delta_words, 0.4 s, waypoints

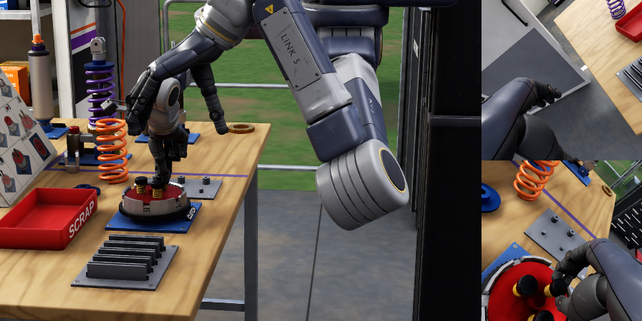R -170 517 1611, 0 100 1, 4 -1 100, 13, tips 5 33 123, 24 60 124, 5 62 124, -10 41 57, -22 41 51. L -87 275 1087, 0 100 0, 99 0 -15, 96, tips 15 12 123, 21 -106 124, 4 -106 125, -13 -107 122, -28 -104 102. Base. Camera 603, 0 29 96, 100 1 0

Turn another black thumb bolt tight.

R up 2 near 1 tipaway 0 close 12t516521493i497489496m500491496r499501499l500501499 L right 1 tipaway 0 B500500500
